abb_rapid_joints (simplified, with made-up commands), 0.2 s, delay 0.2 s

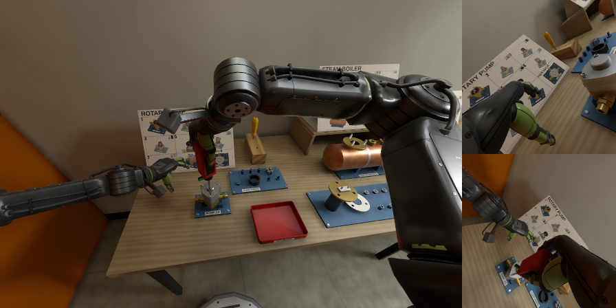R joints 111 26 -84 113 81 -77 61, 423 15 291, 1 0 -100, 87 50 1, 36, tips 16 21 124, 22 72 126, 4 72 126, -13 64 121, -28 87 110. L joints 92 53 -112 110 29 -26 66, 542 140 89, 29 -19 -94, -79 51 -35, 92, tips 15 7 124, 24 -101 125, 7 -101 125, -10 -40 66, -22 -39 59. Torso joints 362. Base. Head -8 40. Camera 107 -11 560, 76 -11 -65, -14 -99 0
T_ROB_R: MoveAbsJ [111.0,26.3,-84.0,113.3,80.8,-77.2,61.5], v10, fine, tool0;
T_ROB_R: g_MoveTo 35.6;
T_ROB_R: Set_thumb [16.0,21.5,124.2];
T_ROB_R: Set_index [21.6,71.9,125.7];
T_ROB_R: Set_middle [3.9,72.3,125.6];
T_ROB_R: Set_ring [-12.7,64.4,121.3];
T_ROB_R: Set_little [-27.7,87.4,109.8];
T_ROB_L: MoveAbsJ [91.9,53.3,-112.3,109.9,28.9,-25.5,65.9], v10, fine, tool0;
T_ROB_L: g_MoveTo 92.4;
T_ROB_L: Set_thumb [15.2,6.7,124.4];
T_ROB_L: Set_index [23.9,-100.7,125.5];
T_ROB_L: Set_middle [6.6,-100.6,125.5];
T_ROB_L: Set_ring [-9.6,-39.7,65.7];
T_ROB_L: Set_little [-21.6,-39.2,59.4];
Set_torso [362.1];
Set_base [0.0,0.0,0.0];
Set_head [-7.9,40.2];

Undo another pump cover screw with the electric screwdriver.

T_ROB_R: MoveAbsJ [110.0,26.3,-84.7,114.1,79.3,-76.7,62.3], v30, fine, tool0;
T_ROB_R: g_MoveTo 20.4;
T_ROB_R: Set_thumb [19.5,59.9,109.4];
T_ROB_R: Set_index [20.5,48.4,118.5];
T_ROB_R: Set_middle [4.2,58.5,121.2];
T_ROB_R: Set_little [-27.4,89.0,108.9];
T_ROB_L: g_MoveTo 92.1;
T_ROB_L: Set_middle [6.6,-100.7,125.5];
T_ROB_L: Set_little [-21.5,-39.5,58.7];
Set_base [0.0,-0.1,0.0];
